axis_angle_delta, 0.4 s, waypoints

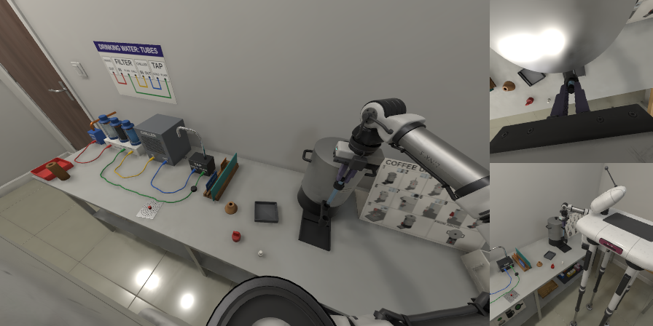R 698 -148 318, 1 -1 -100, -1 -100 1, 13. Base. Camera 248 29 715, 69 26 -68, 35 -94 0

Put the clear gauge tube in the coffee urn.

position: 0.0 0.0 -0.9; rotation: 0.80 -0.40 -0.44 0.1; gripper: 0.0
base: 0.0 0.0 0.0
